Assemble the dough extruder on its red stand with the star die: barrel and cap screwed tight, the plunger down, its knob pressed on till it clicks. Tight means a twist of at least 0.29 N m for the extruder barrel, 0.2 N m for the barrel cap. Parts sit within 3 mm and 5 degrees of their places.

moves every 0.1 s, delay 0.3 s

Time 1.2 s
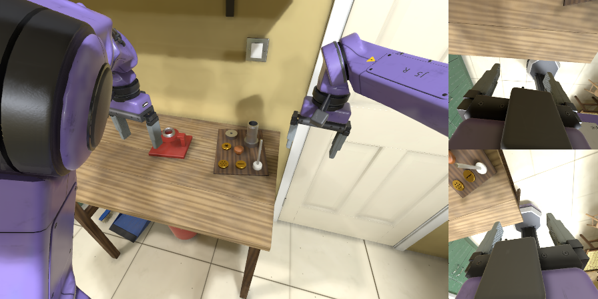C541 R554585346500600500593500463094e578533266 L444585354500600500593500464094e469511276 E521542

hold
R500503500 L500503500
R500510500e500509500 L500510500e500509500
R500519500e500518500 L500519500e500518500
R500528500e501526500 L500528500e500526500
R500533500e502530500 L500532500e500529501
R500533500e502530500 L500533500e501530501
R500528500e500529500 L500528500e500529500
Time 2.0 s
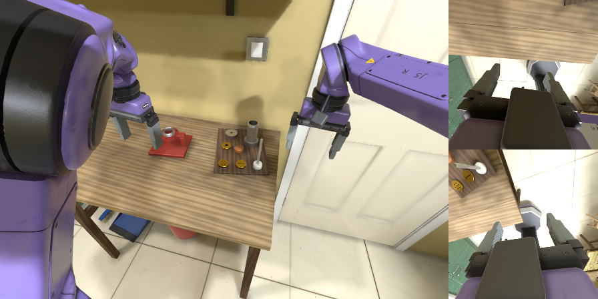C541 R554586346500600500593500463094e579533266 L444585355500600500593500464094e469512277 E521542

R500518500e498523499 L500519500e500524498
L500509500
hold
hold
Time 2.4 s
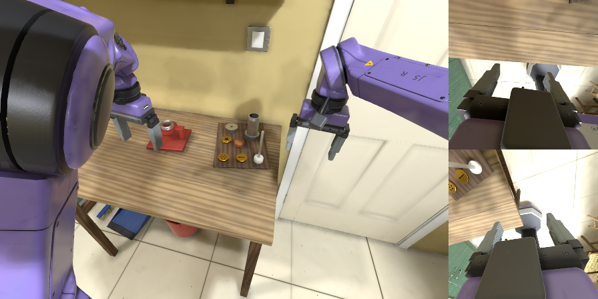C541 R554587346500600500593500464094e579534266 L444587354500600500593500464094e469512277 E521542

hold
hold
R510501494500508500500
R522500488500518500500
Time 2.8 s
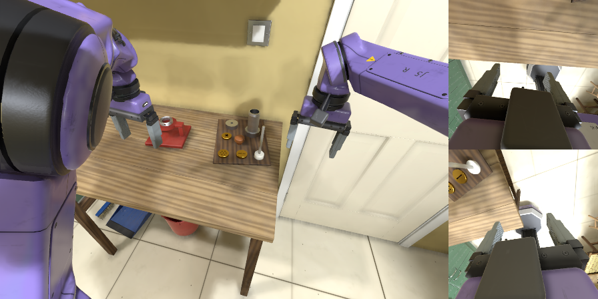C541 R554585346500600500593500463094e578533266 L444585355500600500593500464094e469511277 E521542

R538500479500531500500
R550499472500541500500
R558500468500547500500
R561500466500551500500
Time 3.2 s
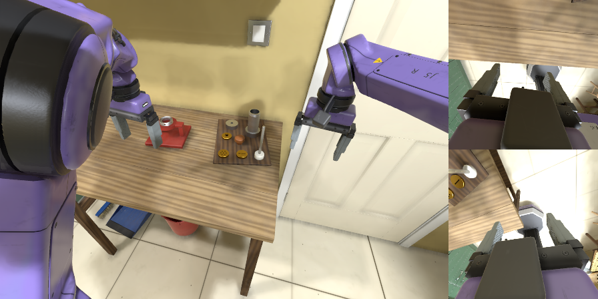C542 R558586344500600500589500454094e581532264 L444585354500600500593500464094e469511276 E521542

R562500466500552500500e534491461
R562500466499552500500e530493461
R562500466499552500500e527494462
R562500465499552500500e525497462
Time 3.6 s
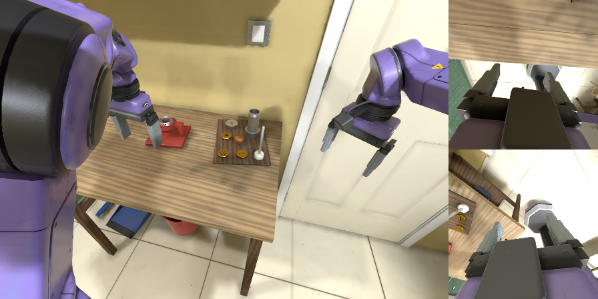C541 R575586335500600501557500417094e592529254 L444585355500600500593500464094e469511277 E521542

R563500465500552500500e524499463
R563500465500552500500e521500464
R563500466500552500500
R562500466499551500500
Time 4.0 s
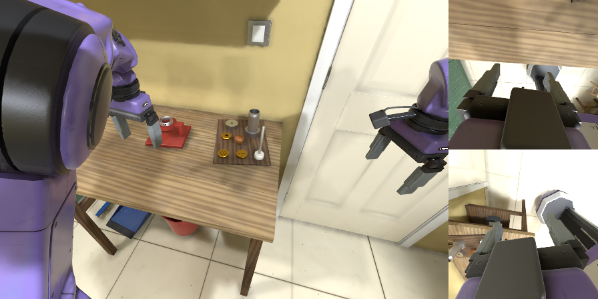C541 R594585325500600500504500400094e602527242 L444585355500600500593500464094e469511277 E521542

R557500469499547500500
R550500472499542500500
R539500479499533500500
R528499485500524499500
